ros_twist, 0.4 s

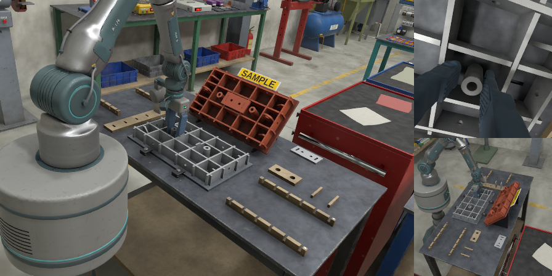R 482 -40 38, 1 0 -100, 25 97 0, 32. Base. Camera -545 -656 692, 80 36 -49, 47 -88 12

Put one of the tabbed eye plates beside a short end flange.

twist: {linear: {x: 0.002, y: 0.005, z: 0.038}, angular: {x: 0.00, y: 0.00, z: 0.00}}
gripper: {position: 0.032}
cmd_vel: {linear: {x: 0.000, y: 0.000}, angular: {z: 0.000}}
